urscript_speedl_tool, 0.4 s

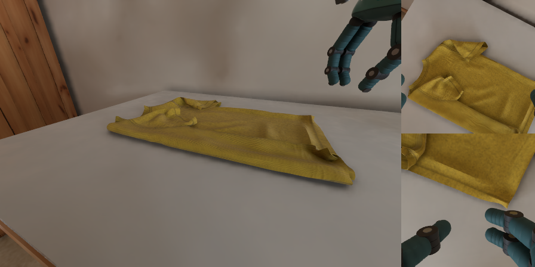R 268 37 298, -6 100 3, -4 -3 100, 35, tips 0 -27 146, 12 26 147, -12 26 147. L 3 -150 373, -2 94 35, 100 1 2, 126, tips 0 76 146, 12 -74 146, -12 -74 146. Base. Head 24 26. Camera 946, 0 44 90, 100 0 0

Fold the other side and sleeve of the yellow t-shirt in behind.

speedl(in_tool([-0.009, 0.035, 0.007, 0.02, -0.06, 0.35]), a=5) # right
rq_move(183) # right
set_thumb([0.000, 0.000, 0.000]) # right
set_index([0.000, 0.000, 0.000]) # right
set_middle([0.000, 0.000, 0.000]) # right
speedl(in_tool([0.016, 0.021, -0.064, -0.21, 0.18, 0.44]), a=5) # left
rq_move(0) # left
set_thumb([0.000, 0.000, 0.000]) # left
set_index([0.000, 0.000, 0.000]) # left
set_middle([0.000, 0.000, 0.000]) # left
set_base([0.000, 0.000, 0.000])
set_head([0.00, 0.00])
